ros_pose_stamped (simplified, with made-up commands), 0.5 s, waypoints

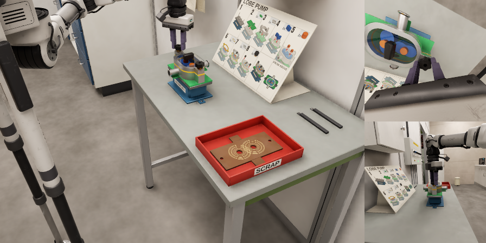R 734 -101 153, 0 0 -100, -26 97 0, 30. Camera -76 -941 633, 56 58 -58, 70 -71 -3
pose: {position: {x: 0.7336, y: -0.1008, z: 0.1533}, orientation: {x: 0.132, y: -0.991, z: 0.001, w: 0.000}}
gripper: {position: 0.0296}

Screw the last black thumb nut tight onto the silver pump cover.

pose: {position: {x: 0.7336, y: -0.1006, z: 0.1512}, orientation: {x: -0.239, y: -0.971, z: 0.000, w: 0.000}}
gripper: {position: 0.0446}
